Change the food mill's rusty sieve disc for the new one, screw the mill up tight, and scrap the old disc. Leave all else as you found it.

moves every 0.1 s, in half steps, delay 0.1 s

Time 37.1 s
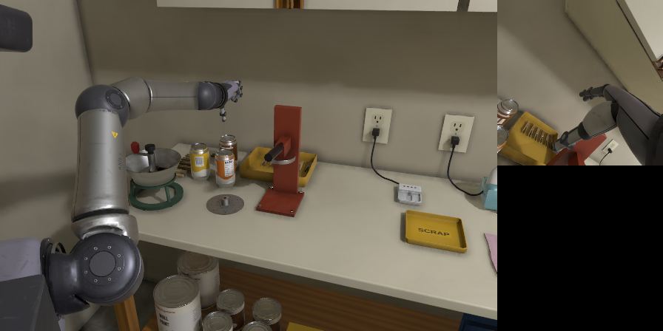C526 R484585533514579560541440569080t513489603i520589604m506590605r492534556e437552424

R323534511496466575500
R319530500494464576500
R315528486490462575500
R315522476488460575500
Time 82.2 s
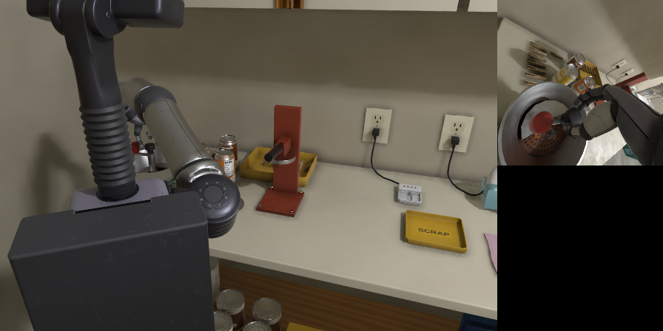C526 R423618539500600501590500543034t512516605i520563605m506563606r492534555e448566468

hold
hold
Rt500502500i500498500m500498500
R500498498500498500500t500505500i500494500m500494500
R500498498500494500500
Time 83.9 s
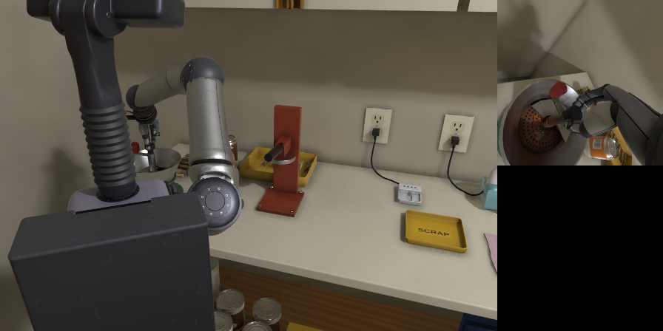C526 R423618538501600499484501599024t514521604i520557605m505557605r492534550e479550467

R502498500502362501500
R502498501500362502500t501519494i499491497m500489496r500501498
R502498501500358502500
R502498501501360504500
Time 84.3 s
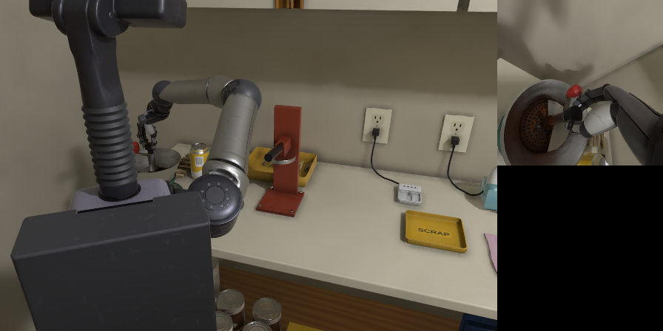C526 R423618538502600499420502560024t512521604i520557605m505558605r492534548e496566476

R502498500501370504500
R502498500499398504500i498491498m501491497r500501500
R500498498499436504500
R500498498500468502500
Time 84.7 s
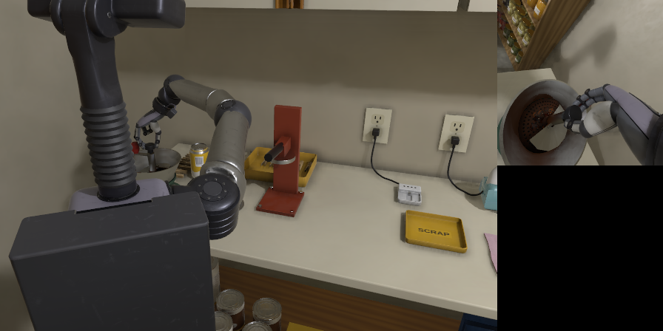C526 R423618539501600500400501494024t514521604i520558605m505557605r492535547e488579483

hold
hold
R500498498
hold
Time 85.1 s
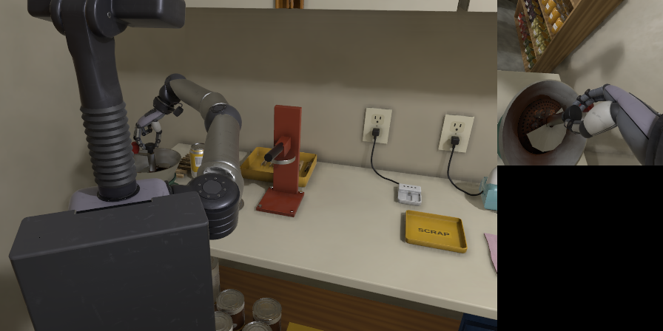C526 R423618539499600500402499480024t514521604i520558605m506558605r492536547e484581483

Rt499511497i499494499m500494498
R500498498500502500500t500501500i500499500m500499500
R501498498500508500500t500499500i500501500m500501500
R501498498500516500500t500498500i500503500m500503500
R501498498500536500500t500497500i500504500m500504500e544490495
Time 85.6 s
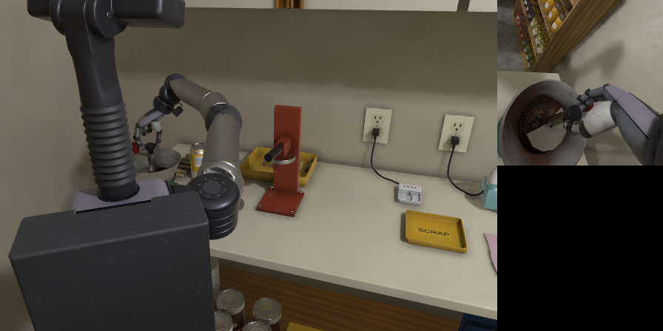C526 R423618539500600500402500482028t514519605i521560606m506559606r492536547e485581483

R500498498500566498500t500497500
R497498497500596500500t500497500i500502500
R497496495500618500500t499498500i499500500r500499503e566434465
R496496493500630502500t499499500r500499504
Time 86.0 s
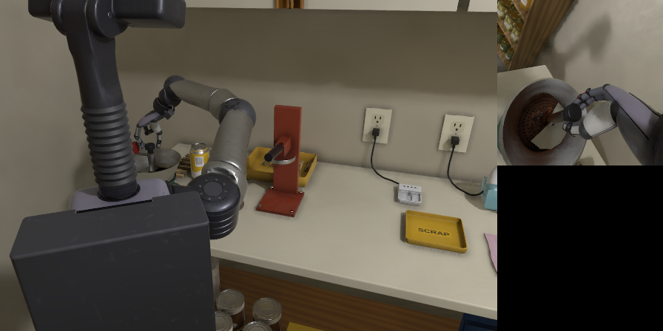C526 R423618539501600500402501519034t514516605i520563606m506563606r492536547e493577482

R496498493501634504500t499500500r500499504
R495498495501636504500r500499505
R497498497503640503500r500499504
R502496500502648501500
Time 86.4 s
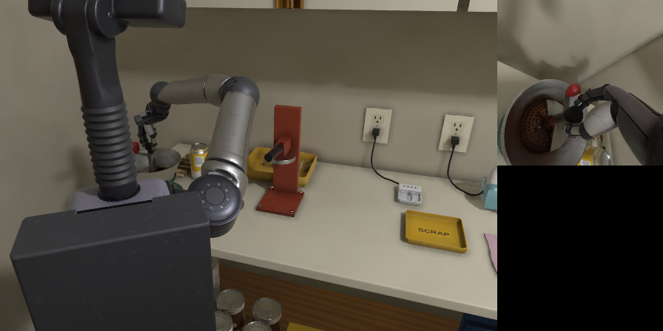C526 R423619538501600499439502579034t513516605i520563606m506563606r492534553e495562475

R502494501502656500500
R503494503504660499500r500500501
R499494502504664499500
R496496501504664499500e356560501
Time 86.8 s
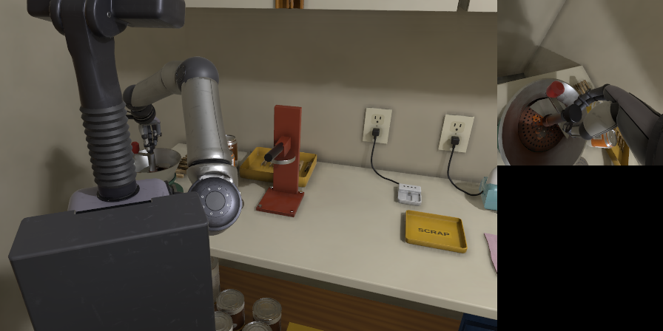C526 R423619538500600498507502600034t513516605i520563606m506563606r492534555e473550466

R493496496504652499500
R492498494502632500500
R492500492500594500500t502503500
R494502491498556500500t502504500
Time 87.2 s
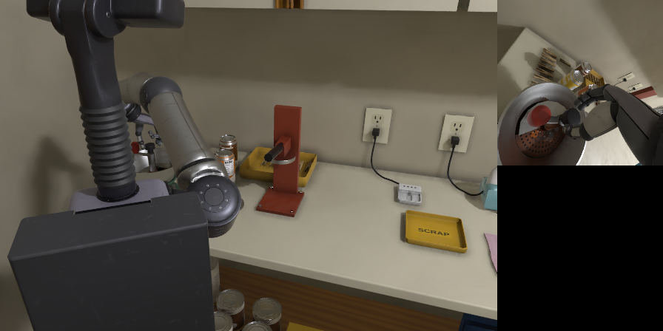C526 R424618539500600501579499561037t512513605i520563606m506563606r492534555e453560466

R496502491
Rt500501500
hold
hold
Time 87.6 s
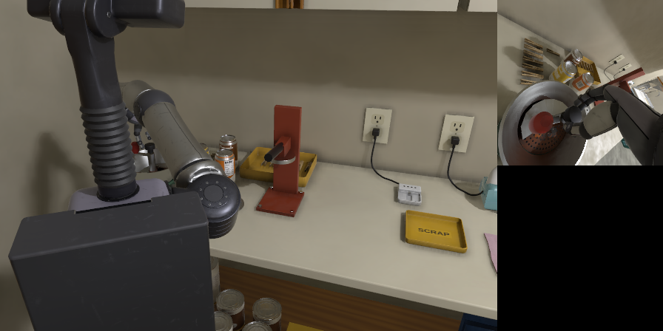C526 R423618539500600500591500540034t513516605i520563606m506563606r492534555e448568468

Rt500501500i500499500m500498500
Rt500505500i500494500m500494500
R500498498500498500500
R500498498500494500500t500502500i500494500m500494500
R500498498500488500500t500504499i500497499m500497499
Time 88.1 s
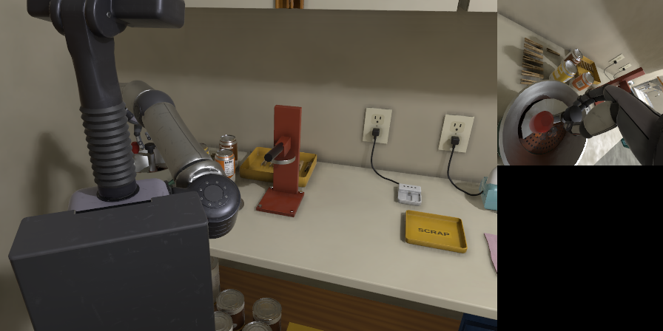C526 R423618539500600500592500540028t513518605i520559606m506559606r492534555e448568469

R500498498500476500500t501512497i500494498m499494497r500500498
R500498498500460500500t501520494i499492497m499491496
R500498498500434500500t501522493i499490497m500491496r500500497e549434482
R501496498500408500500t501521494m500491497
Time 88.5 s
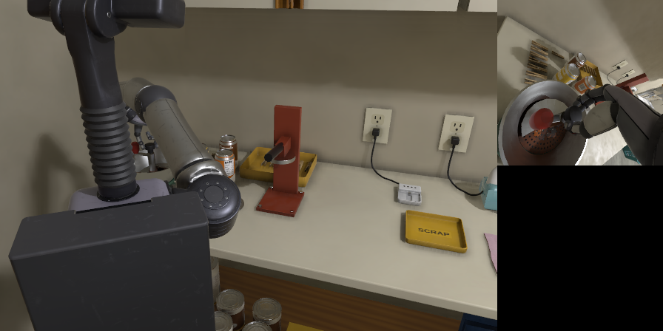C526 R423618539500600500587500550025t513520604i520558605m505557605r492534554e449564467

R501496498500380500500r500500498
R501496498500362500500r500500498e614430486
R500498498500350500500r500500498
R499498496500346502500
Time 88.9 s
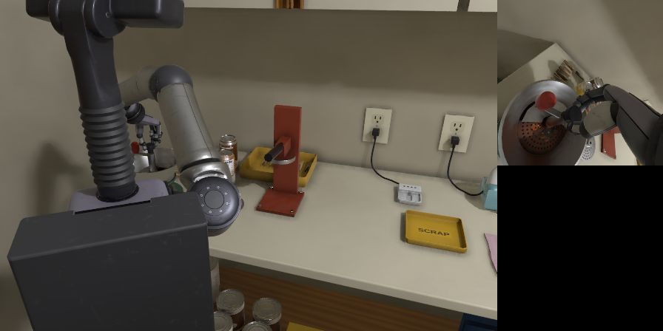C526 R423618539501600499546500589024t514520605i520557605m505556605r492534551e462552464

R499498496500346502500r500500498e660528539
R499498496500348502500
R500498498502352501500e640608566
R502496500502358501500m500490496r500501498
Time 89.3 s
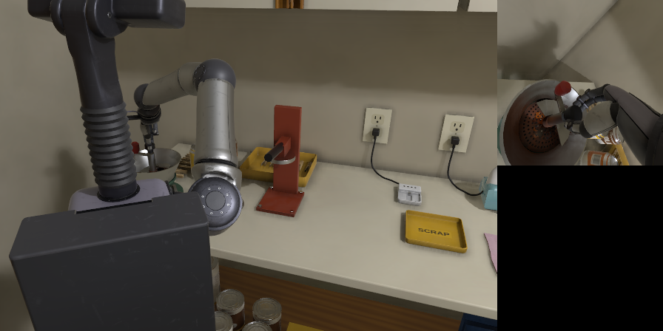C526 R423618538501600499464502593024t513521604i520558605m505558605r492534549e485553469

R502496501500360502500
R502496501500358502500
R502498500501362504500
R502498500500372506500t500520494r499501500
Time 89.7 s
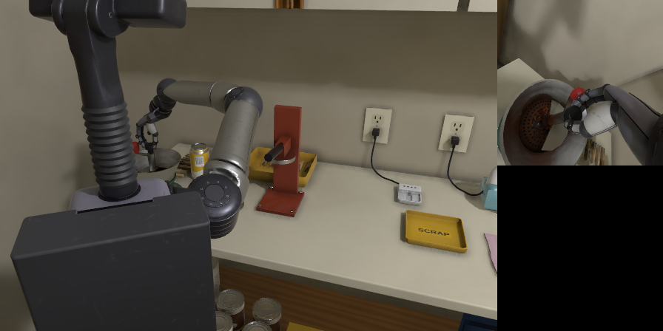C526 R423618538503600500409502542024t514520605i520557605m505557605r492535547e496571479

R501498498499402504500
R500498498499438504500
hold
hold
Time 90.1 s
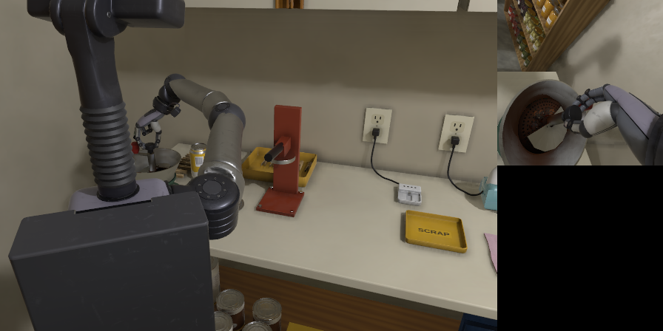C526 R423618539500600500401500484024t514521605i520558605m505557605r491536547e486581483

hold
Rt497517495i498491498m501492497
hold
Rt499509498i499495499m500496499
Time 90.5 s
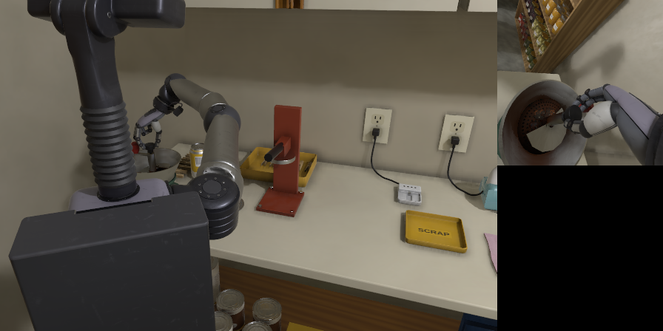C526 R423618539499600500402499480024t514521604i520558605m505557605r491536547e484581484

R501498498500504500500t501500500i500499500m499499500
R501498498500510500500t501498500i500501500m499501500
R501498498500518500500t501498500i500502500m500502500
R500498498500538498500t501497500i500503500m500503500e545488491
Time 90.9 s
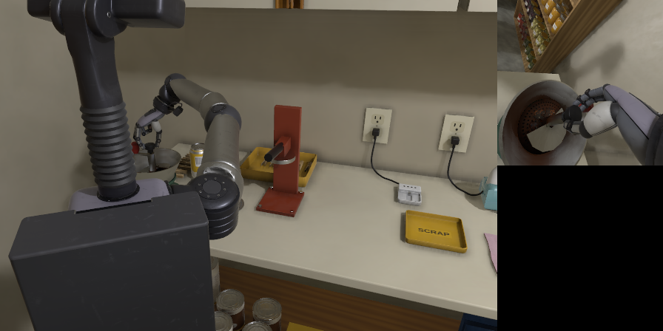C526 R423618539499600500402499481027t514519605i520559606m505559606r491536547e485581483

R500498498500568498500t500497500i500503500
R500496498502598500500
R499496496502620500500i500500499m500501500r500499503
R498496492502632501500t499500500r500499504e534408454
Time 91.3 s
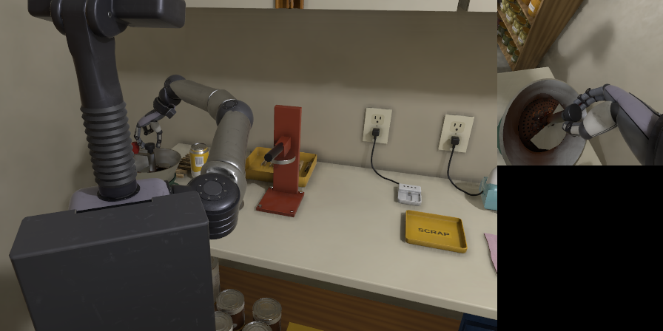C526 R423618539501600500401501512033t514516605i520563606m505562606r491536547e493577482

R494498491501636504500i499500500r501499505e487390448
R494498493501636504500t499500500i500500501r501499504e440380441
R497498497501640504500r500499504e395384433
R502496500502648501500
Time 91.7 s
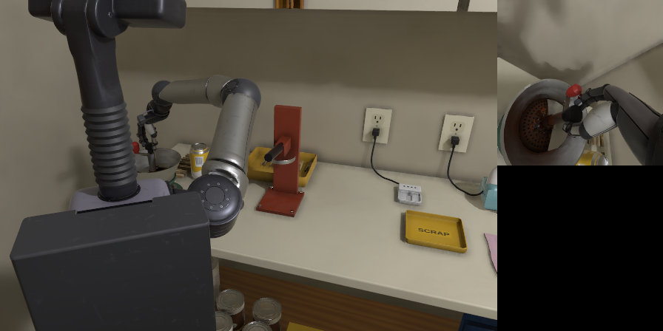C526 R423618538502600499434502575034t513516605i520563605m505562606r492534553e494561474

R503494503504656501500e346442445
R503494503504660499500
R499494502504664499500
R496496499504664499500
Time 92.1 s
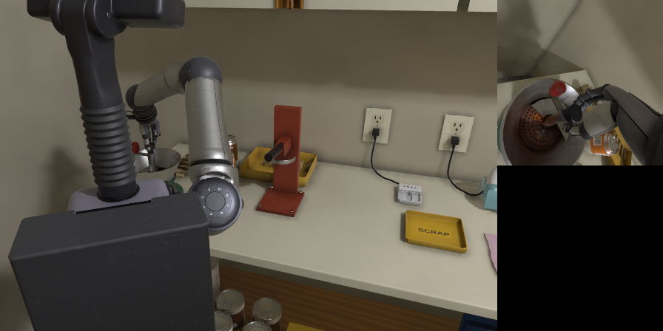C526 R424618538500600498509502600034t513516605i520562606m505563606r491534555e472549465

R493498496504650499500
R490500494502628500500t501502500
R490502492500590500500
R494502491498552500500t502503500
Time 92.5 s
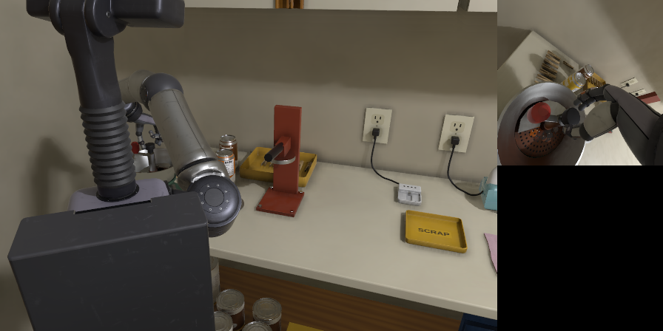C526 R424617539500600501580499560036t512514605i520562606m505563606r491534555e452560466

hold
Rt500501500
R499500494
Rt499500500
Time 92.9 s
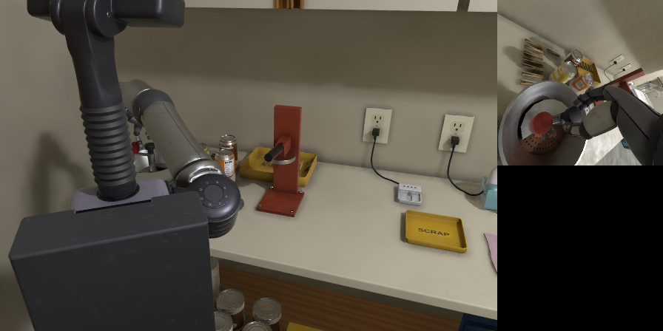C526 R423618539500600500591500541033t513516605i520562606m505563606r491534555e447567468

Rt500502500i500497500m501497500
Rt500505500i500493500m501494500
R501498498500498500500t500506500m500494500
R501498498500496500500t500503500i500493500m500494500
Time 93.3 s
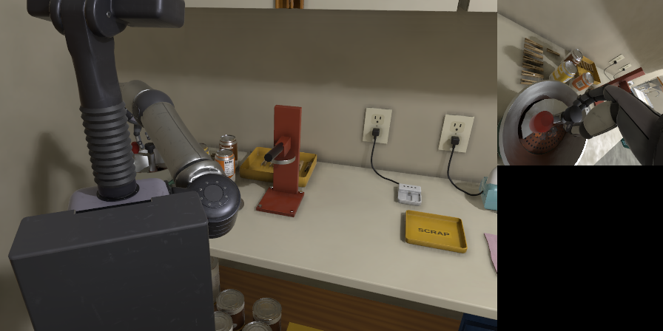C526 R423618538500600500591500540029t513518605i520559606m506560606r491534555e447568468

R500498498500492500500t500506498i499496498m500497498
R500498498500480500500t501515496i498493498m500494497r500500498e518478498
R500498498500466500500t502522494i498490497m499491496
R500496498500442500500t501521494r500500497
